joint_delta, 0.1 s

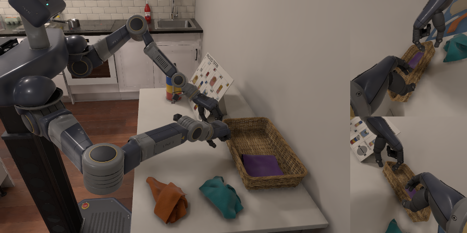R joints 43 87 -97 80 87 -25 1, 651 -121 999, 28 20 -94, 76 56 35, 32, tips 14 23 124, 24 71 125, 7 71 125, -10 41 66, -21 39 59. L joints 13 112 -139 76 165 3 -32, 656 13 992, 27 -19 -94, -76 56 -34, 33, tips 15 -23 124, 24 -71 126, 6 -71 126, -10 -40 66, -22 -39 60. Torso joints 589. Base. Camera 419 -841 1604, 7 83 -55, 100 -8 0

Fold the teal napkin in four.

R495509490494482490540506t501498500i500503500m500502500r500500500l500500500 L500500500500500500500501t500500500i500500500m500500500r500500500l500500500 B500500500
